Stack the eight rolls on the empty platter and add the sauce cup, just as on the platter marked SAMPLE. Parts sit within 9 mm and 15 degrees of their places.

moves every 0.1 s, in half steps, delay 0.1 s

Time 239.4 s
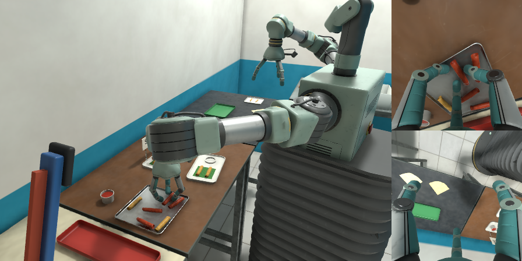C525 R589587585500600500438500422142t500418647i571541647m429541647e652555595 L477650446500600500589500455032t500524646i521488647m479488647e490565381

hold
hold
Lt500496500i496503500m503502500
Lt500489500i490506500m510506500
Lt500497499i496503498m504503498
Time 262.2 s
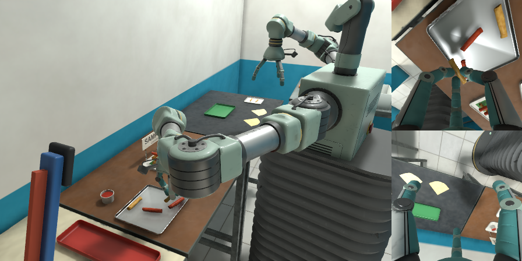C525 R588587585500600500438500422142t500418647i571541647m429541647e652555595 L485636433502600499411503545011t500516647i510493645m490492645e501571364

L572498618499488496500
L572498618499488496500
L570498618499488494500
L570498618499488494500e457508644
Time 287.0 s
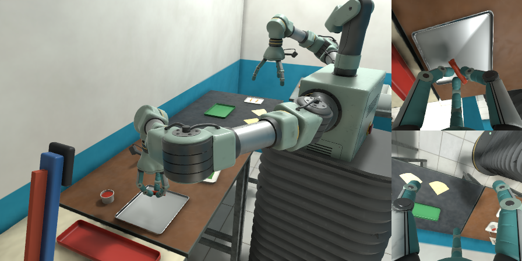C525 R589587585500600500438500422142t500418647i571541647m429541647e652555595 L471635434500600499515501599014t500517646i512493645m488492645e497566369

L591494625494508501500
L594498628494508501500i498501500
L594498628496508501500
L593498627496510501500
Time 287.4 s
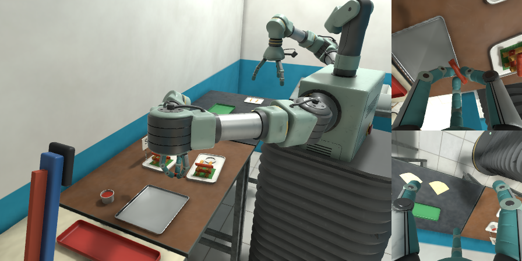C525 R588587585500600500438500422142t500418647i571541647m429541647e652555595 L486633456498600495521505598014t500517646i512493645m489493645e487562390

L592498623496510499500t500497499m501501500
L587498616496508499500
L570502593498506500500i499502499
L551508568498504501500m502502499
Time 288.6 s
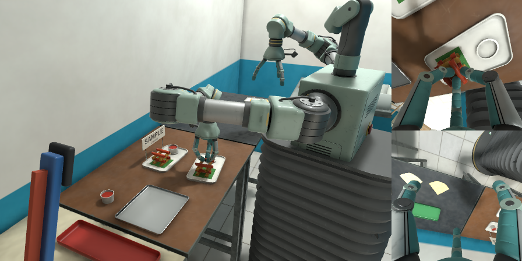C525 R589587585500600500438500422142t500418647i571541647m429541647e652555595 L510640489497599490529510595012t500516646i511493645m490493645e482566434

hold
hold
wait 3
L499498496
hold
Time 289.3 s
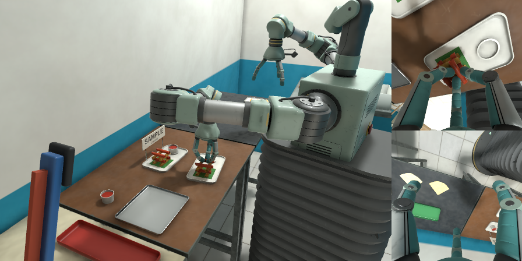C525 R589587585500600500438500422142t500418647i571541647m429541647e653555595 L510640489497599490529510595012t500516646i511493645m490493645e482566433

hold
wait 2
Lt500499499i501500500m498500500
Lt500503500i505498501m494498501
Lt500505501i508496502m492496502
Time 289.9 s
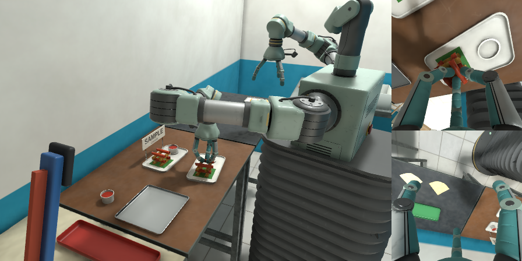C525 R589587585500600500438500422142t500418647i571541647m429541647e653555595 L510640489497599490529510595012t500516646i511493645m489493645e482566433

Lt500505501i508497502m493496502
Li505498501
L500496498
L500490498m499500500
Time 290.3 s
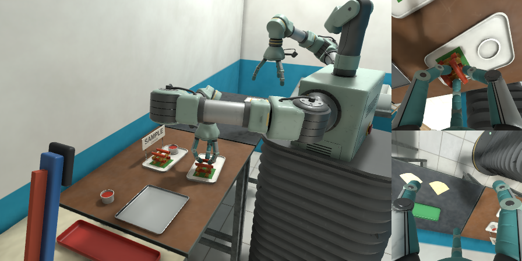C525 R589587585500600500438500422142t500418647i571541647m429541647e652555595 L510640489497599490529510595027t500522647i519490647m482489647e482566433

L500482498
L497470495
L490462491
L466464479502500500500
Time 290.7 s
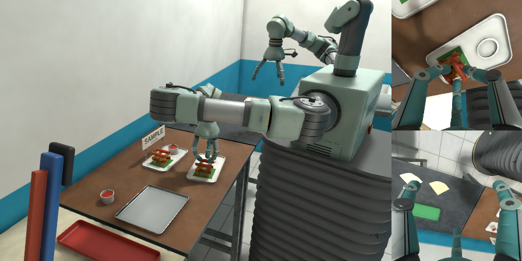C525 R589587585500600500438500422142t500418647i571541647m429541647e652555595 L510638489497599490529510595028t500522647i519489647m481489647e482564433

L441472465504500499500
L407484444
L385492433504500499500
L370498425504500499500
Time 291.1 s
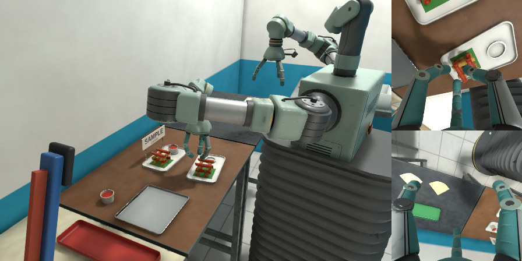C525 R589587585500600500438500422142t500418647i571541647m429541647e653555595 L500632484497600492529508595028t500522647i519489647m481489647e481560422

L368498425504500499500
L366498424504500499500
L368498425
L368498425504500501500
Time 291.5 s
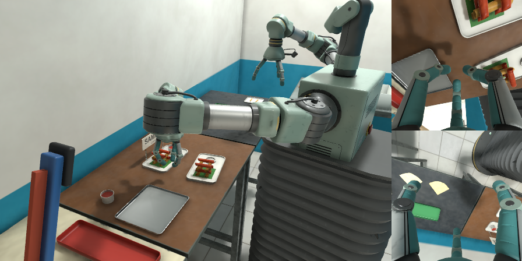C525 R589587585500600500438500422142t500418647i571541647m429541647e653555595 L475632470499600495529505596028t500522647i519489647m481489647e483561404

L368498425504500501500
L368498425504500499500
L371498428504500499500
L382502434
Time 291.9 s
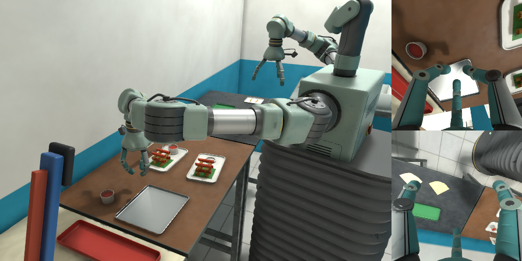C525 R589587585500600500438500422142t500418647i571541647m429541647e653555595 L449633456500600498528502596028t500522647i519489647m481489647e484562397

L399508442503500503500
L432516459
L462520476
L487520493
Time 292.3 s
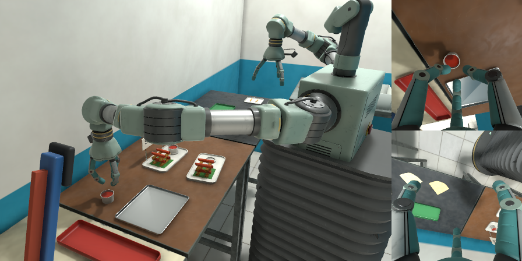C525 R588587585500600500438500422142t500418647i571541647m429541647e653555595 L429634445500600500528500596028t500522647i519489647m481489647e483564400

L497514497
L502506500500502500500
hold
L504498501500500500500
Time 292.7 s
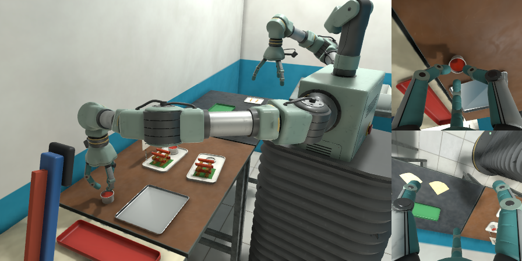C525 R589587585500600500438500422142t500418647i571541647m429541647e653555595 L427638444500600500529500596028t500522647i519489647m481489647e483566402

L502498499
hold
L502498499t500508500i507496500m493496500
L502502499t500515500i513492500m487492500
L502510500m488493500
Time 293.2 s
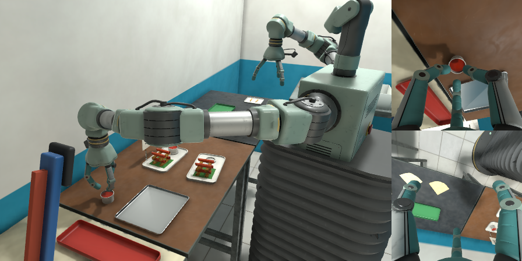C525 R589587585500600500438500422142t500418647i571541647m429541647e653555595 L427638444500600500529500596031t500524647i520488647m480489647e483566402

L502518500
L504526501
L504532501
L502532500
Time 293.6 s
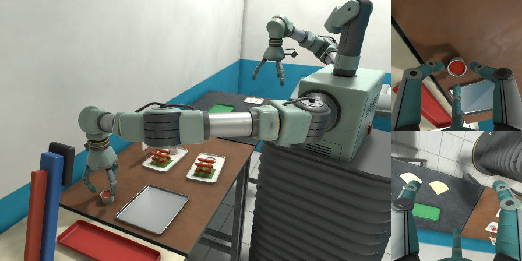C525 R589587585500600500438500422142t500418647i571541647m429541647e653555595 L427642444500600500528500596058t500537647i532481647m468482647e483568402

L502530500
L502524499
L504516499
L502508499
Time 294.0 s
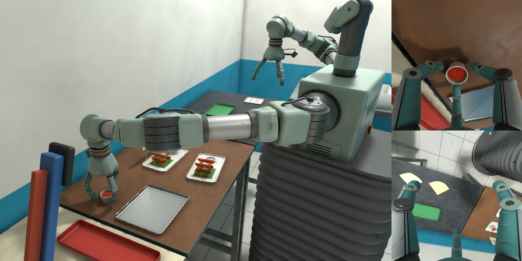C525 R588587585500600500438500422142t500418647i571541647m429541647e653555595 L427648444500600500529500596058t500537647i532481647m468482647e482571403

hold
hold
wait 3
L504496501
hold
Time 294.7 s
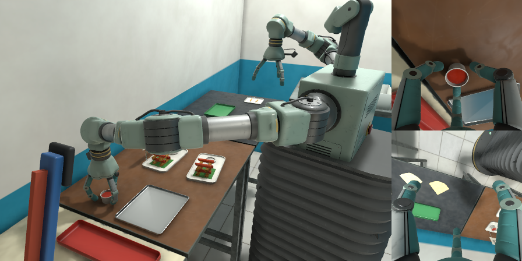C525 R589587585500600500438500422142t500418647i571541647m429541647e653555595 L427649444500600500529500596058t500537647i532481647m468482647e482572403

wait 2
Lt500491500i493504500m507504500
Lt500488500i489506500m510506500
Lt500488500i489506500m510506500
Lt500497499i496502499m504502499
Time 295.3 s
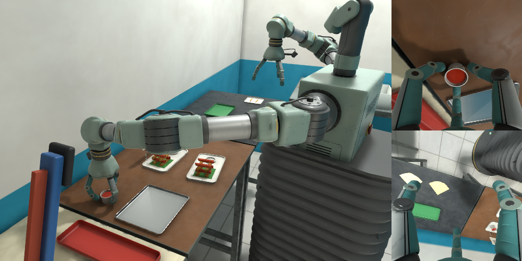C525 R589587585500600500438500422142t500418647i571541647m429541647e653555595 L427649444500600500529500596046t500530647i527484647m473484647e482572403

Lt500494498i493504497m507504497
Lm507504497
hold
Li494504498
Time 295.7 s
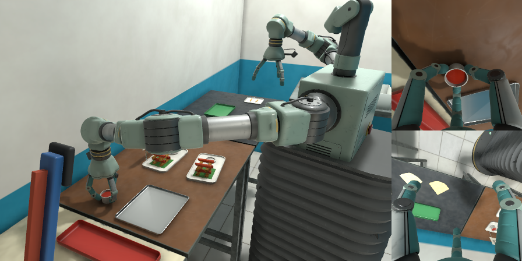C525 R589587585500600500438500422142t500418647i571541647m429541647e653555595 L427649444500600500529500596036t500525646i523487646m477487646e482572403

hold
hold
L504478499
L504456499
L504426501
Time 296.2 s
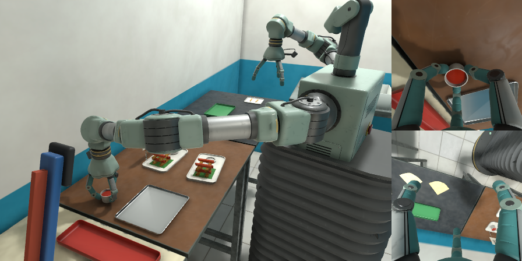C525 R588587585500600500438500422142t500418647i571541647m429541647e653555595 L427647444500600500528500596036t500525646i523487646m477487646e483572403

L508412502
L520416511
L538434524
L562462542
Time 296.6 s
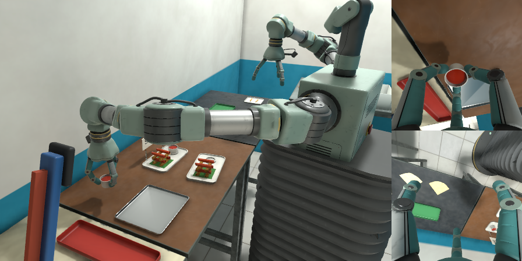C525 R589587585500600500438500422142t500418647i571541647m429541647e653555595 L429633446500600500529500596036t500525646i523487646m477487646e483564401

L583482557e503482495
L604494573
L616496582
L625498588
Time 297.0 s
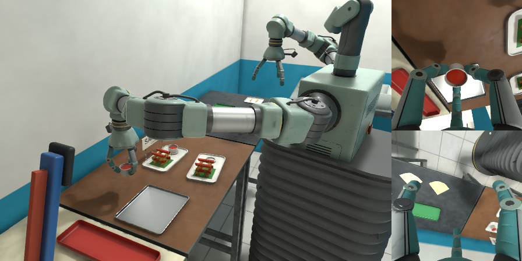C525 R588587585500600500438500422142t500418647i571541647m429541647e653555595 L445630457500600500529500596036t500525646i523487646m477487646e484560399

L627498588
L625498588
L625498586
L625498588
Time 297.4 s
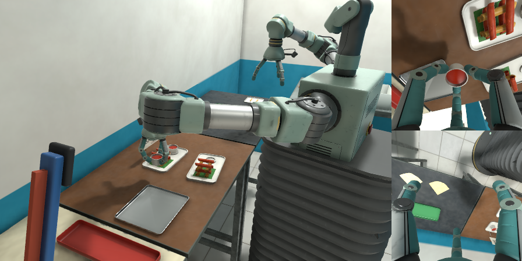C525 R589587585500600500438500422142t500418647i571541647m429541647e652555595 L469630474499600500529500596036t500525646i523487646m477487646e483560404

L625496588
L625498586
L623498586
L618498582
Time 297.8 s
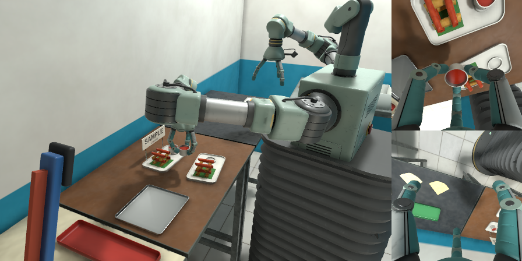C525 R589587585500600500438500422142t500418647i571541647m429541647e652555595 L493630491500600500529501596036t500525646i523487646m477487646e481560420

L607500575
L588510561
L567524545
L541544524
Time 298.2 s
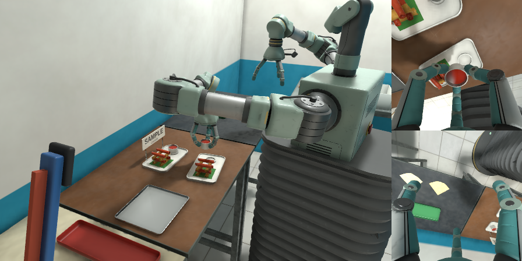C525 R589587585500600500438500422142t500418647i571541647m429541647e652555595 L512631505500600499529501596036t500525646i523487646m477487646e483561440

L520556511
L506554501
L502542499
L500522498
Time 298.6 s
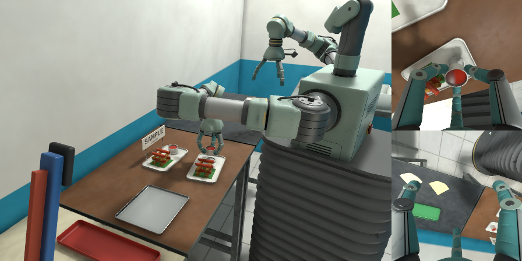C525 R589587585500600500438500422142t500418647i571541647m429541647e652555595 L516641508500600500528500596036t500525646i523487646m477487646e485568446

hold
hold
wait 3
L499498496
hold
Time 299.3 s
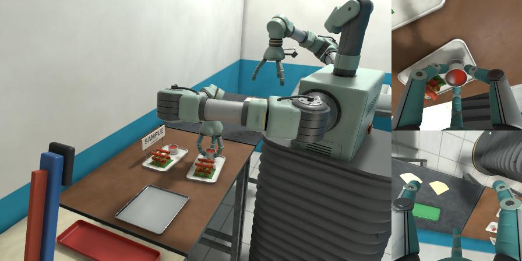C525 R589587585500600500438500422142t500418647i571541647m429541647e653555595 L516643508500600500529500596036t500525646i523487646m477487646e485570446

L499498496
hold
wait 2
L500504498
L500512498
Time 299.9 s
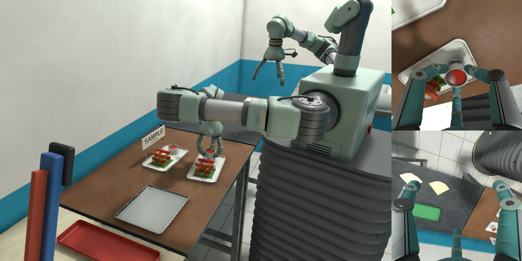C525 R589587585500600500438500422142t500418647i571541647m429541647e653555595 L515643508500600500529500596036t500525646i523487646m477487646e484570446

L502520499
L503520497
L501516496
L501510496
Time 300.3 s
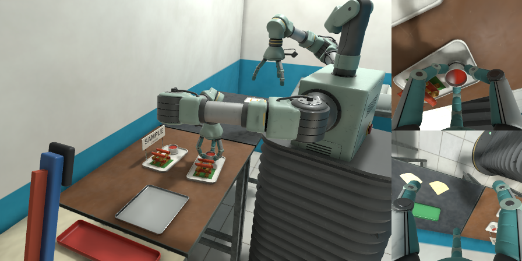C525 R589587585500600500438500422142t500418647i571541647m429541647e653555595 L516647508500600500529500596036t500525646i523487646m477487646e485572446

L500504498
L500500498
hold
Lt500495498i494503498m505504498
hold
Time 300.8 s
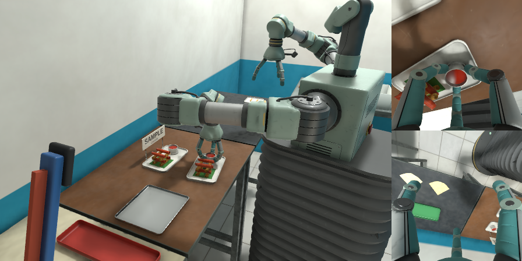C525 R589587585500600500438500422142t500418647i571541647m429541647e653555595 L516648508500600500529500596036t500525646i523487646m477487646e485573447

Lt500497499i497502499m503502499
Lt500501500i500501500m501500500
Lt500502500i502500500m499499500
Lt500503500i503499500m498499500
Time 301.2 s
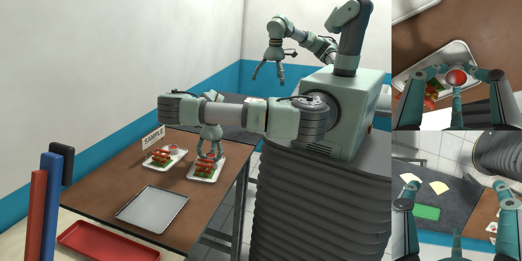C525 R589587585500600500438500422142t500418647i571541647m429541647e653555595 L516648508500600500529500596037t500526646i523486646m477487646e485573447

Lt500504500i503498500m497498500
Lt500506500i504497500m495497500
Li503498500m497498500
Lm498499500
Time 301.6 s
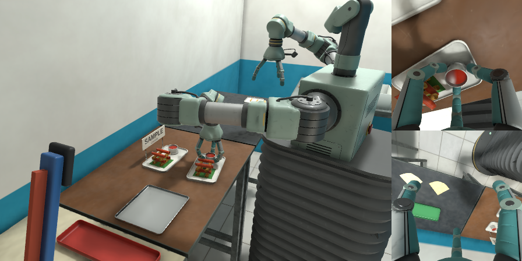C525 R589587585500600500438500422142t500418647i571541647m429541647e653555595 L516648508500600500529500596047t500531646i527484646m473484646e485573446

L500494498
L501484496
L500466498
L501444496
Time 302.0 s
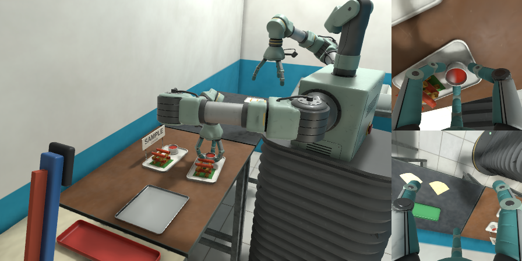C525 R589587585500600500438500422142t500418647i571541647m429541647e653555595 L516647508500600500529500596050t500533646i528484646m472484646e485573446

L500424498
L500406498
L500400498
L501400496
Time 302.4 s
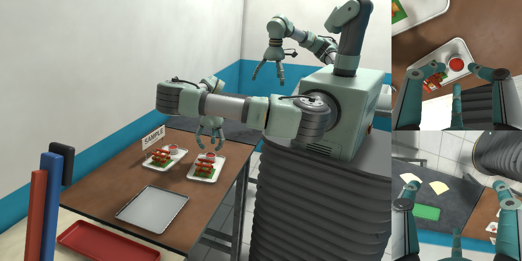C525 R589587585500600500438500422142t500418647i571541647m429541647e653555595 L515632508500600500529500596050t500533646i528484646m472484646e485564445

L501414496
L501432496
L500456498
L500478498
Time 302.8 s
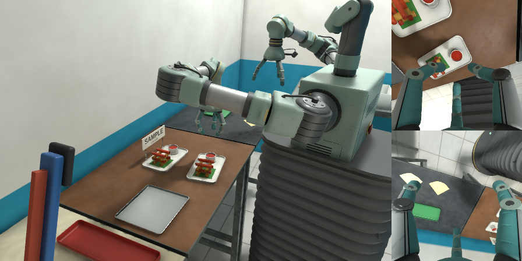C525 R589587585500600500438500422142t500418647i571541647m429541647e653555595 L516617507500600500529500596050t500533646i528484646m472484646e486553444

hold
hold
hold
hold
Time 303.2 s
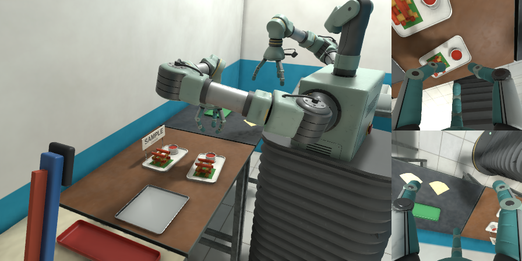C525 R589587585500600500438500422142t500418647i571541647m429541647e653555595 L516616508500600500529500596050t500533646i528484646m472484646e486552444

hold
hold
hold
hold
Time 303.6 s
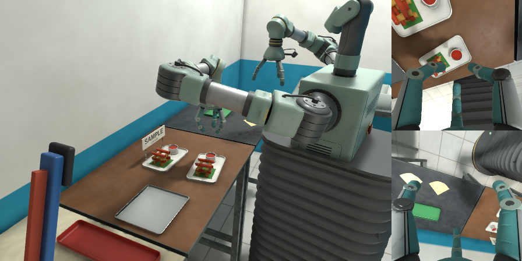C525 R589587585500600500438500422142t500418647i571541647m429541647e653555595 L516616508500600500529500596050t500533646i528484646m472484646e486552444

done
